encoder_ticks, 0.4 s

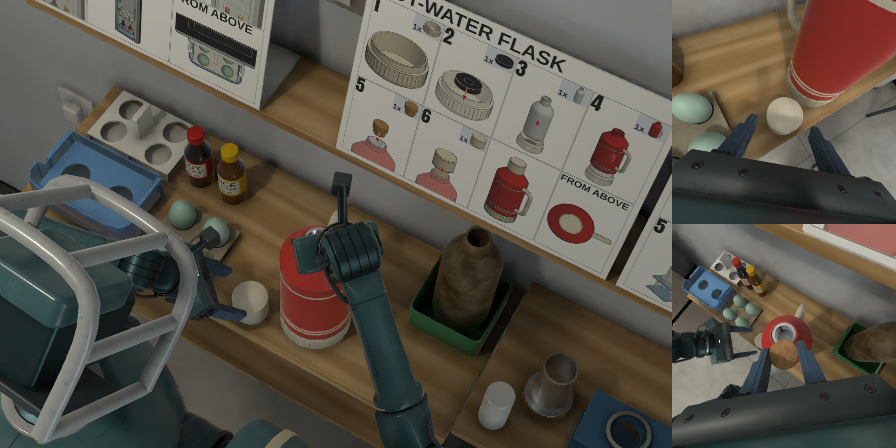R joints 38 21 -34 116 -137 96 6, 474 -61 304, 39 39 -83, 72 -70 1, 36. L joints 48 43 -92 104 -159 38 46, 437 88 74, 47 -40 -79, -66 -75 -1, 71. Torso joints 505. Base. Camera -223 -440 1665, 46 24 -85, 50 -87 3
2476,2285,1658,3368,490,3145,2120,36,2590,2532,996,3229,242,2485,2573,71,505,0,0,2048

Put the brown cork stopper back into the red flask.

2606,2247,1537,3208,531,3141,2157,25,2603,2532,979,3229,237,2482,2588,71,505,0,0,2048
